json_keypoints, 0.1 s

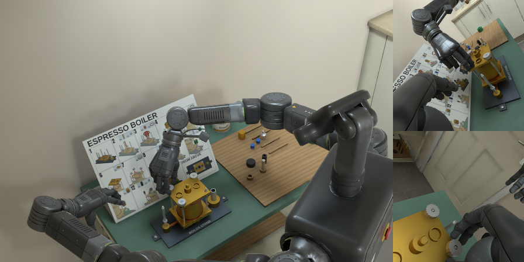R 543 -31 155, -1 4 -100, -12 99 4, 27, tips 15 26 125, 24 68 126, 6 68 125, -10 40 66, -21 39 60. L 597 194 208, -4 -28 -96, 10 95 -28, 96, tips 15 12 123, 21 -106 124, 4 -106 125, -13 -107 122, -28 -104 102. Base. Camera -147 727 1281, 45 -60 -66, -83 -56 -6
{"right": {"points": [544.3, -35.3, 274.9, 545.7, -54.3, 154.1, 540.1, -7.7, 155.8], "thumb": [14.9, 26.1, 124.5], "index": [24.0, 68.1, 125.9], "middle": [6.0, 68.0, 125.4], "ring": [-9.8, 40.3, 66.0], "little": [-21.1, 38.9, 59.5]}, "left": {"points": [601.0, 227.5, 323.4, 602.2, 249.4, 192.0, 591.0, 138.6, 224.6], "thumb": [15.0, 12.0, 123.1], "index": [21.1, -105.7, 124.2], "middle": [4.0, -106.2, 125.3], "ring": [-12.5, -106.9, 121.5], "little": [-28.1, -104.4, 102.2]}, "base": [0.0, 0.0, 0.000]}

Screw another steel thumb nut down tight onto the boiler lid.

{"right": {"points": [545.3, -34.1, 275.5, 553.5, -50.7, 154.6, 532.2, -8.6, 156.6], "thumb": [14.3, 25.6, 124.6], "index": [23.9, 67.6, 125.9], "middle": [5.9, 67.9, 125.4], "ring": [-9.8, 40.4, 66.0], "little": [-21.3, 39.3, 59.1]}, "left": {"points": [601.2, 228.5, 323.2, 602.4, 250.1, 191.7, 591.1, 139.4, 224.6]}, "base": [0.0, 0.1, 0.000]}
